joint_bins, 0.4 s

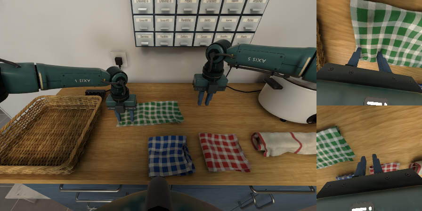R joints 99 34 -104 82 -81 83 -134, 537 -187 996, 1 0 -100, -1 -100 0, 20. L joints 96 28 -113 83 -82 70 -127, 520 145 914, 0 0 -100, 1 -100 0, 46. Torso joints 424. Base. Head 0 42. Camera 113 0 1359, 74 0 -67, 0 -100 0

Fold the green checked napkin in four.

128 128 128 128 128 128 128 45 131 130 129 131 129 131 129 108 128 128 128 128 128 128
